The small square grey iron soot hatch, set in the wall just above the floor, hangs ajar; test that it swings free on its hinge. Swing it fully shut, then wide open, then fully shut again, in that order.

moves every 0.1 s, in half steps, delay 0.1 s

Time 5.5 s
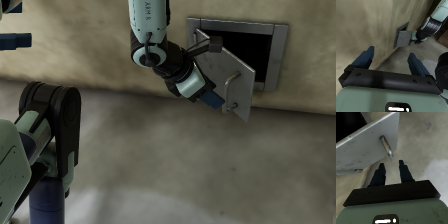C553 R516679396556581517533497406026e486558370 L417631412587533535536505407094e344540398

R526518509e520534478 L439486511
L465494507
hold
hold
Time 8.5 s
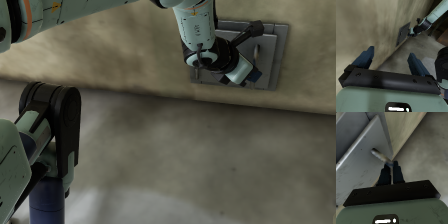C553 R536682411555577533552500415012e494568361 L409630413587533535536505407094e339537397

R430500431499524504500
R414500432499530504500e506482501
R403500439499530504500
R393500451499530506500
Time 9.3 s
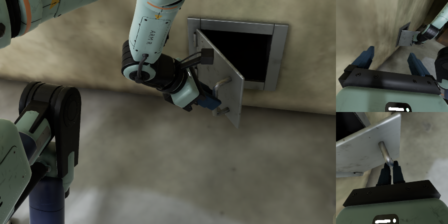C553 R509681393561578514522500403012e491566364 L409629413587533535536505407094e339537397

R384500519499530504500
R388498535499528506500
R393498546499528506500
R406498554501526504500
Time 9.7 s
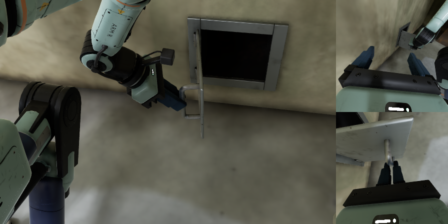C553 R490681396560580503504500400012e481570369 L409629413587533535536505407094e339537397

R423498555500522502500
R444498547500518502500
R462498536500512502500
R478498522
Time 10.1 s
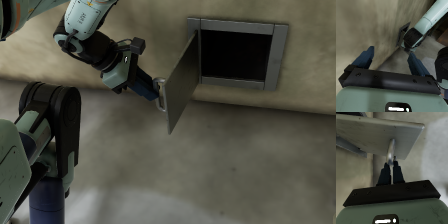C553 R478681403559581495491500400012e472575371 L409629413587533535536505407094e339537397

R488498512
hold
R498498502500500500500
hold
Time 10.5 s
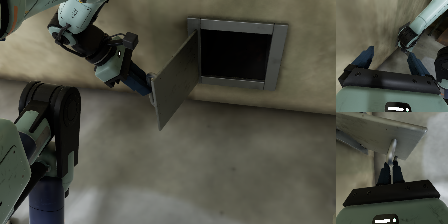C553 R476681406558581494489500401012e470575372 L409629413587533535536505407094e339537397

hold
R510498490500496500500
R524498477500490498500
R546498461500484498500
R565500454499480496500
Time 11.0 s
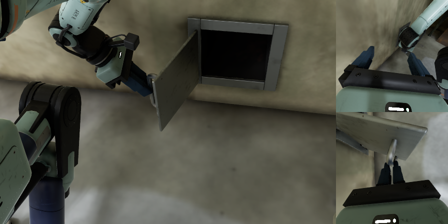C553 R478681404558581496493500400012e474574371 L409629413587533535536505407094e339537397

R587500451499474496500
R601500453499470496500
R615500464499468496500
R622500478499466496500
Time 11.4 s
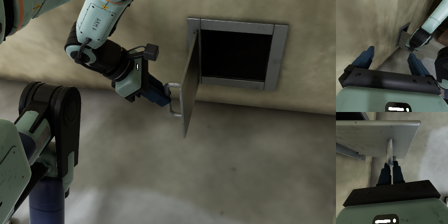C553 R491681396560580504507500400012e485568368 L409629413587533535536505407094e339537397

R623500496501466496500
R622500510501466496500
R617500527501466496500
R614502542501464496500
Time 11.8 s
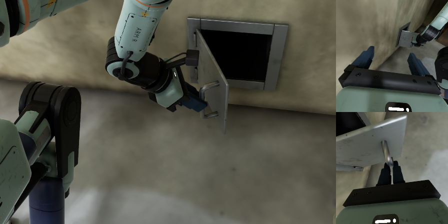C553 R511681394559579515525500403012e494565362 L409629413587533535536505407094e339537397

R606502558501464496500
R596502570502466498500
R581502573502468498500
R562502572502472498500
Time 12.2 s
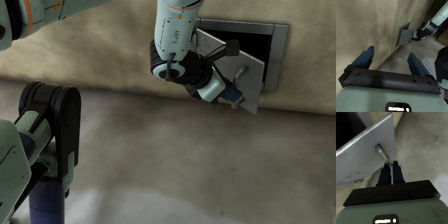C553 R529681402557578527543500410012e497566359 L409629413587533535536505407094e339537397

R544502561502478498500
R530502551502482498500
R519502537502488500500
R511502526502492500500
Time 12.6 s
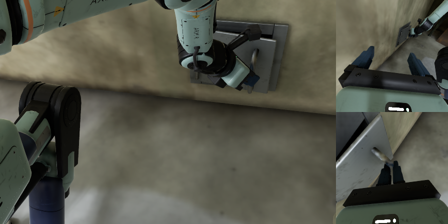C553 R537681412554577535555500416012e496570359 L409629413587533535536505407094e339537397

R505502515
hold
hold
hold
R500500500500500500500
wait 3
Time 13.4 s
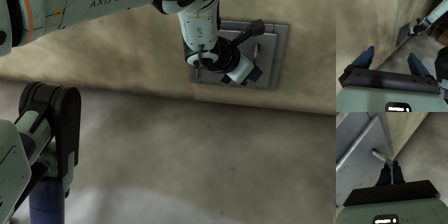C553 R537681414553577535556500417012e495570359 L409629413587533535536505407094e339537397

R500500500500500500516
hold
hold
hold
R500500500500500500508
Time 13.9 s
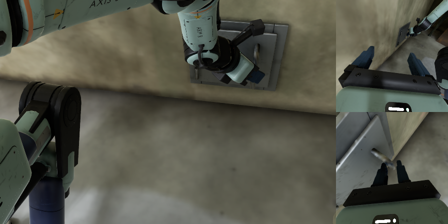C553 R537681414553577535556500417028e495570359 L409629413587533535536505407094e339537397

R489496496
R475488488500498500524
R452474470
R432460452500500500534
